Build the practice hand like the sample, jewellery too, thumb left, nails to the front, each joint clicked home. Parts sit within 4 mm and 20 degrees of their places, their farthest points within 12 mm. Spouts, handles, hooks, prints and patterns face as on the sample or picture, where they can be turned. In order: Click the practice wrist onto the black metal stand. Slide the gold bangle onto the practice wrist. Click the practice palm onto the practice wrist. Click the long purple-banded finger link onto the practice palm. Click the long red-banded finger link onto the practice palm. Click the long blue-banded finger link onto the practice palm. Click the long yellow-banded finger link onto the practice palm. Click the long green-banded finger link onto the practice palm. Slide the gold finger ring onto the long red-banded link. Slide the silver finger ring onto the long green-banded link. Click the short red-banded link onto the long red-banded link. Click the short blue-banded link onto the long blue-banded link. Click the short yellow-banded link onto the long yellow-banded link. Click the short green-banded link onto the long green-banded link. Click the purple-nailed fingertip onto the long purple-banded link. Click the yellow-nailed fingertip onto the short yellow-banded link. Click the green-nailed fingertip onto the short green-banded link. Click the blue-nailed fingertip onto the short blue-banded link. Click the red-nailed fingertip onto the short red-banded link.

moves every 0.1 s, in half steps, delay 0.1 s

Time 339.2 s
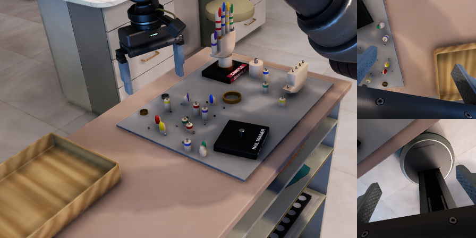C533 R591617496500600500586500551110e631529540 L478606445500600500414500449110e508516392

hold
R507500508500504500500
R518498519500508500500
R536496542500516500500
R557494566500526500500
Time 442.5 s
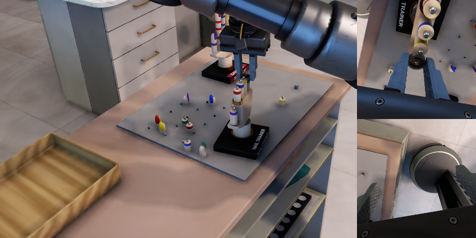C533 R637613544500600500598500479110e696528556 L531629486505599511410500543023e491544432

hold
hold
L500514500
L500528500
L499534498
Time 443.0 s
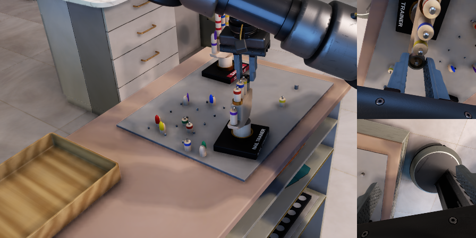C533 R637613544500600500598500479110e696528556 L531630486505599511410500543023e490545433

L499526498
L500518500
L502512499
hold
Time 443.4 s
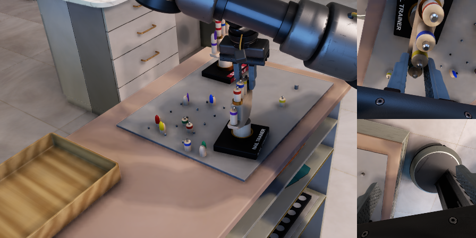C533 R637613544500600500598500479110e696528556 L531635486506599511410501543023e489548434

hold
L500502500
hold
hold
L500502500500500500510
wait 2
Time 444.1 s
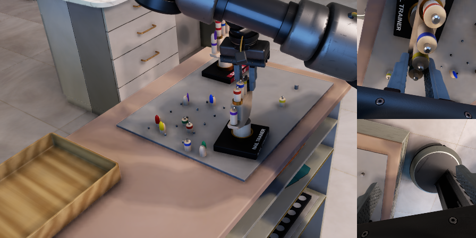C533 R637613544500600500598500479110e696528556 L531636486505599511410500543023e489549434

hold
hold
hold
L500492500
L500478500
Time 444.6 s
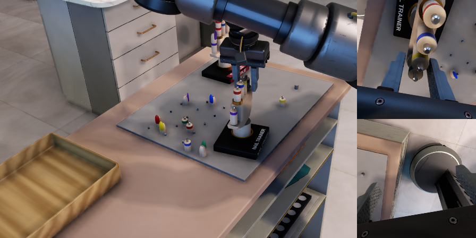C533 R637613544500600500598500479110e696528556 L531636486505599511410500543033e489549435

L500454500
L500428500e515452478
L490420503498500501484
L474432506
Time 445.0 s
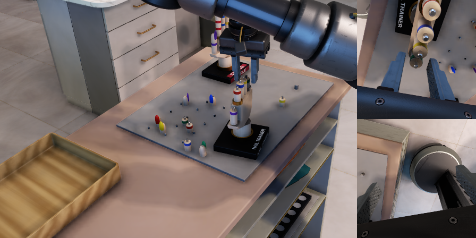C533 R636613544500600500598500479110e696528556 L531628486505599511410500543033e491544432

L446466511497500502500e506480478
L415502517495500503500e501492486
L399532522495500503500e495512499
L398552523495500503500e489528509
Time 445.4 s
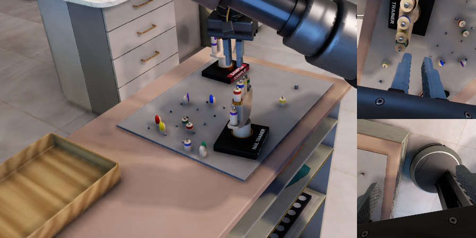C533 R637613544500600500598500479110e696528556 L522620488504600509410500543017e492539428

L405566521495498503500
L415576517495498503500
L427590515495500503500
L440600512494500506500
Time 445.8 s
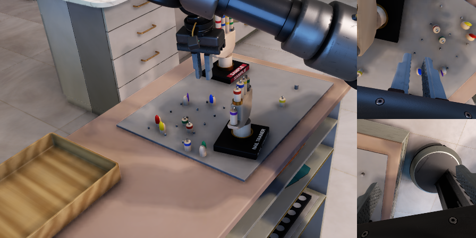C533 R637613544500600500598500479110e696528556 L503631492503600505409501542017e490546430

L457606509496500505500
L473606505496500505500
L485590502
L494566501497500502500e494544517
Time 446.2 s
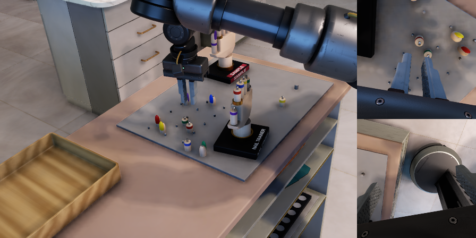C533 R637613544500600500598500479110e696528556 L493651494501600501409501542017e487557437

L497536499e496530509
L502516499
L502504499501500502500
hold
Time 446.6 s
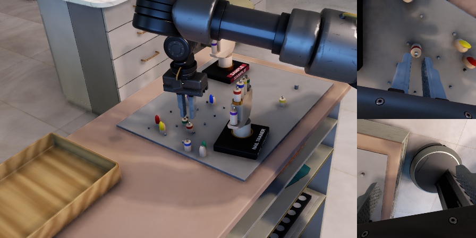C533 R637613544500600500598500479110e696528556 L492660494500600500409501542017e487564440

hold
L500512500
L500524500
L500532500
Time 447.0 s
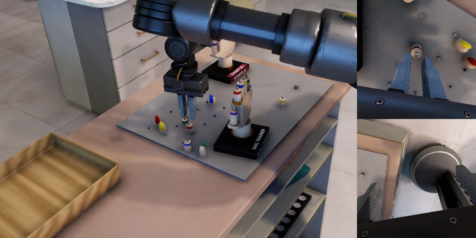C533 R637613544500600500598500479110e696528556 L493661494500600500409500542017e487564440

L500530500
L499520498
hold
hold
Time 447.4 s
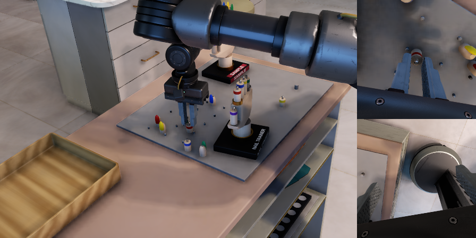C533 R637613544500600500598500479110e696528556 L493667494500600500409500542017e486568441

L500500500500500500483
hold
hold
hold
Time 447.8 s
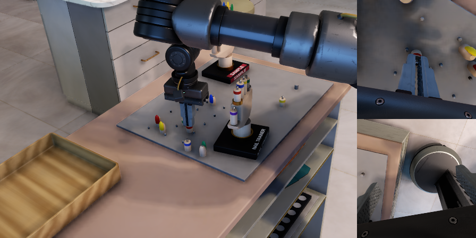C533 R637613544500600500598500479110e696528556 L492667494500600500409500542005e486568441

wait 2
L502486499
L502466499
L507434496
L515410489e505444476
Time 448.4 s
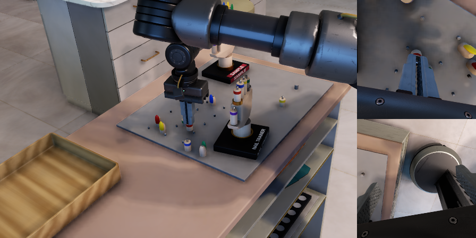C533 R637613544500600500598500479110e696528556 L493664494500600500409500542005e486566440

L527394479e507434468
L537390472e508434463
L546394464e508442458
L553402460e513434460
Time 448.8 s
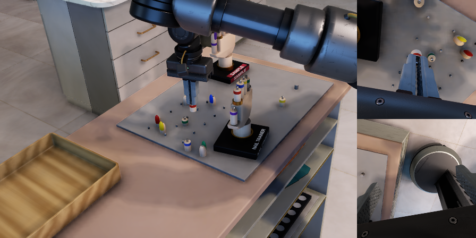C533 R637613544500600500598500479110e696528556 L497645491500600501409499542005e487555434

L559408454e520428458
L566410450e520432456
L570416445e524434454
L570422445e529434455
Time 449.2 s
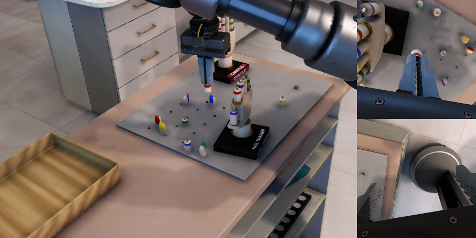C533 R637613544500600500598500479110e696528556 L508626482499600501409499542005e490542425

L564436451e528444460
L555454459
L538478471
L523496484
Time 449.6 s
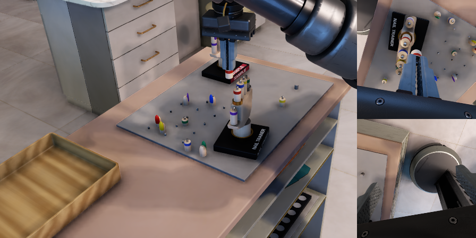C533 R637613544500600500598500479110e696528556 L521613472499600501409499542005e495531417

L510504494
hold
hold
L502500499
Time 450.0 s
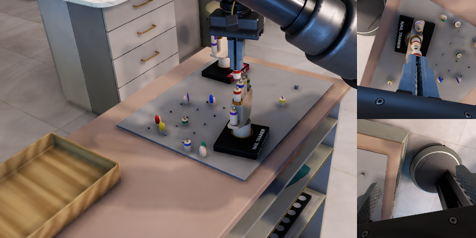C533 R637613544500600500598500479110e696528556 L524613470500600500409500542005e496530416

hold
L500508500
L500522500
L500530500
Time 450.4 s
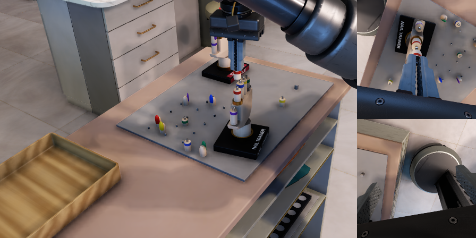C533 R637613544500600500598500479110e696528556 L524614470500600500409500542005e495531416

L500526500
L500520500
L499516498
L501514497
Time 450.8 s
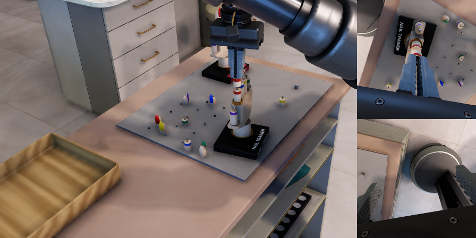C533 R637613544500600500598500479110e696528556 L524619470500600500409500542005e494533418

L500512500
L500510500
hold
hold
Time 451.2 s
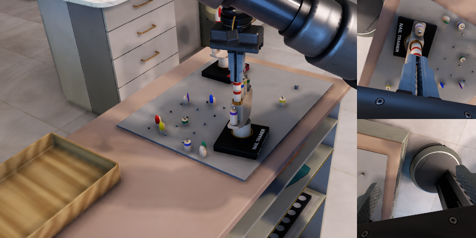C533 R637613544500600500598500479110e696528556 L524621470500600500409500542005e493535419

L500504500
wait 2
L498512501
L496520500
L496526500
L496532500
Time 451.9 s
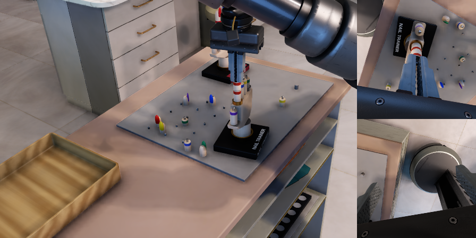C533 R637613544500600500598500479110e696528556 L524621470499600500409499542005e493535419

L494532501
hold
hold
L498518501
L500506500e503494501
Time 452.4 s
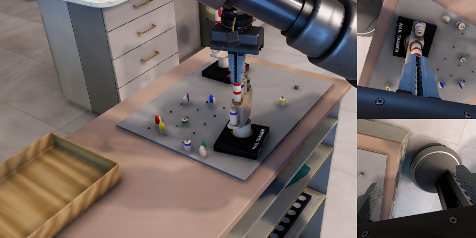C533 R637613544500600500598500479110e696528557 L524621470499600500409499542005e493536419

L500500500
L502498499
hold
hold
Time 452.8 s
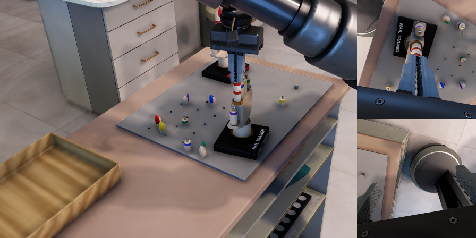C533 R637613544500600500598500479110e696528556 L524621470500600500409500542005e493535419

hold
hold
L500498500500500500510
hold
hold
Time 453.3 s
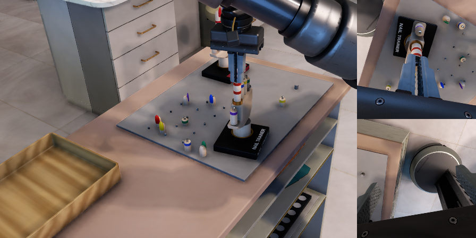C533 R637613544500600500598500479110e696528556 L524621470500600500409500542013e493535419

hold
L500494500
L500482500
L491472501500504500500
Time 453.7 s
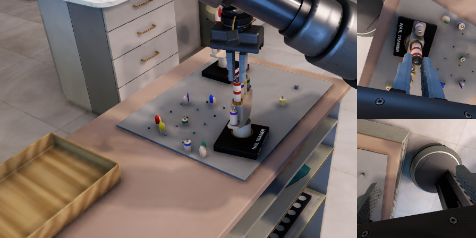C533 R637613544500600500598500479110e696528556 L524620470500600500409500542015e493534419

L472472503500510500500
L446490504500516500500
L423520508500520500500
L412548508500524500503e479540492
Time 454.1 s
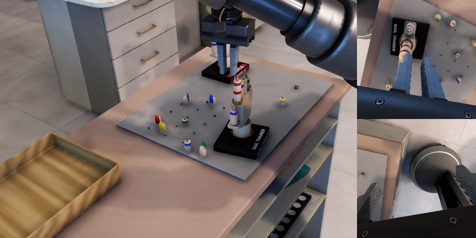C533 R637613544500600500598500479110e696528556 L517617470500600500413500549015e493534415

L410566509500526500500e478546499
L419578508500528500500e479548503
L431588508501526502500
L443596506501526502500
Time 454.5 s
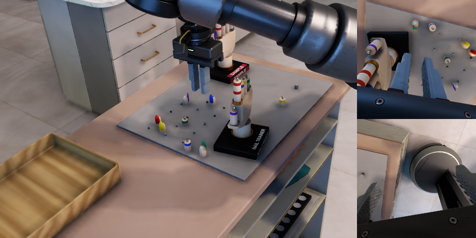C533 R637613544500600500598500479110e696528556 L500630472501600500423501564018e489543414

L454604504501526502500
L467604503501526502500e479568515
L479602503501526502500e480578517
L489586502501520502500e485568514
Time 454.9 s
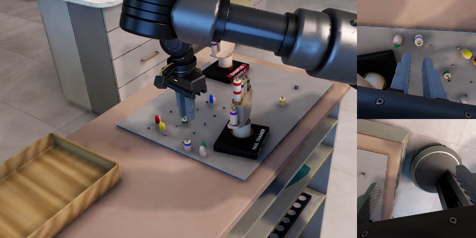C533 R637613544500600500598500479110e696528556 L492649473500600500435500576018e485554417

L497560499501514502500e492546510
L500534500501508502500
hold
hold
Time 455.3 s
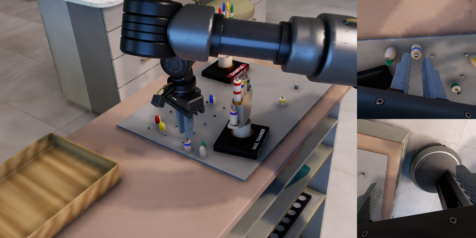C533 R637613544500600500598500479110e696528556 L491660473500600500443500582018e482564419

hold
L500510500
L500522500e497520502
L500528500e495530499
L500526500
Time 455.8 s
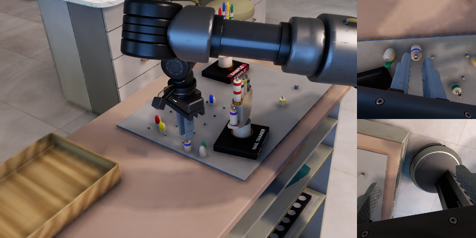C533 R637613544500600500598500479110e696528556 L491662473500600500443500582018e482566420

L500516500
hold
hold
L502500499500500500482
hold
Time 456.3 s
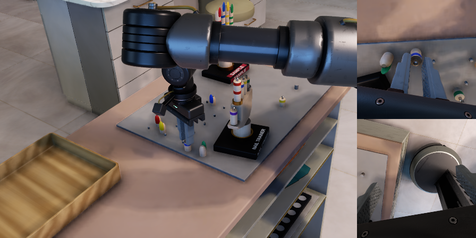C533 R637613544500600500598500479110e696528556 L491666473500600500442500582018e482570420

hold
hold
hold
hold
L500486500500502500500
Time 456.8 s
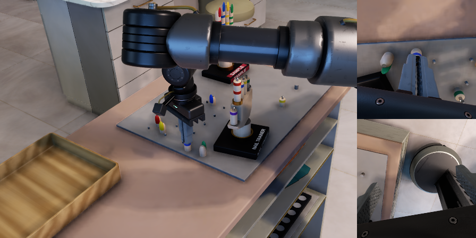C533 R637613544500600500598500479110e696528556 L491666473500600500442500582005e482570420

L500468500500506500500
L503438501500514500500
L504412500500522500500
L510394501500526500500
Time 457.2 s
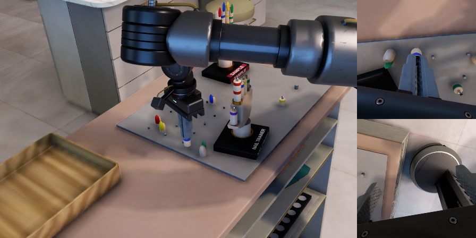C533 R636613544500600500598500479110e696528556 L491660473500600500446500584005e482567418

L515388503499530498500e515430489
L523386500499530498500e522416494
L531388501498530501500e529406494
L543392503498530501500e532414500
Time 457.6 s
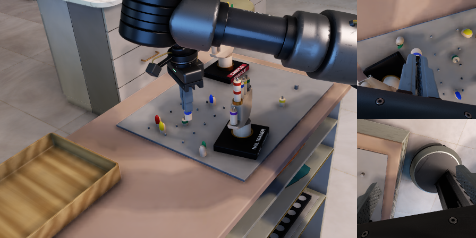C533 R637613544500600500598500479110e696528556 L494639474500600501463499593005e485554415

L553398504500530500500e539412500
L568408504499530498500e539420503
L581418504499532498500e536430507
L588436504499530498500e531446514
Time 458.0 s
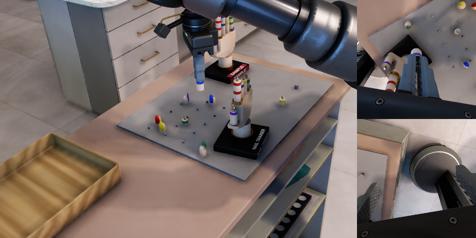C533 R637613544500600500598500479110e696528556 L504618474499600501483499599005e492537415

L588454504499526498500
L577476506499522498500
L563492505499518498500
L541508504502512499500
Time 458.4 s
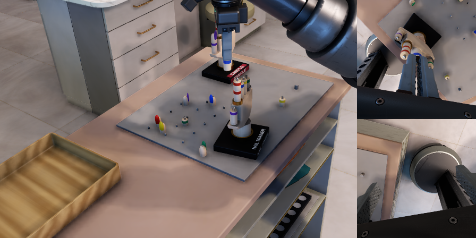C533 R637613544500600500598500479110e696528556 L520608475499600500502500600005e498528418

L524518502502508499500
L510516501
L503508501499502498500
hold
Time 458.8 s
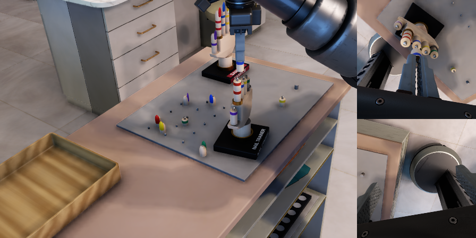C533 R637613544500600500598500479110e696528556 L526610475500600500508500600005e498527421

hold
L500514500
L500528500
L500532500
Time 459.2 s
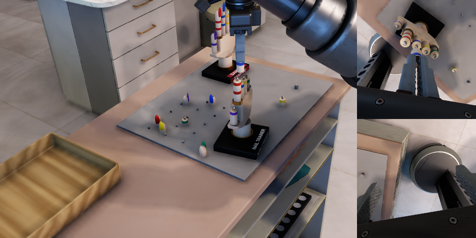C533 R637613544500600500598500479110e696528556 L526611475500600500509500600005e498528422

L500524500
L500518500
L500514500
L500512500
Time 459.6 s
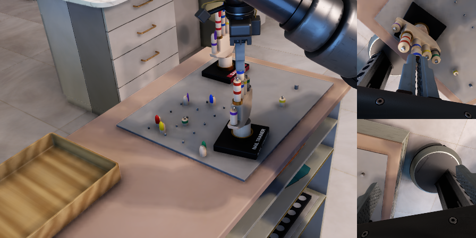C533 R637613544500600500598500479110e696528556 L526617475500600500509500600005e496531424

L500512500
hold
L500504500
hold
